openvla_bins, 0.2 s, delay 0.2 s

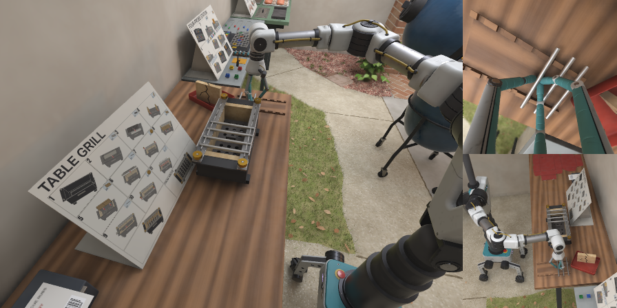R 99 -248 1091, -2 72 70, -98 -16 13, 6, tips 0 -14 200, 5 4 199, -5 4 199. Base. Camera 1462, 3 -71 -70

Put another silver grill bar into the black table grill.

126 112 105 129 124 125 0 128 128 128 128 128 128 128 128 128 128 128 128
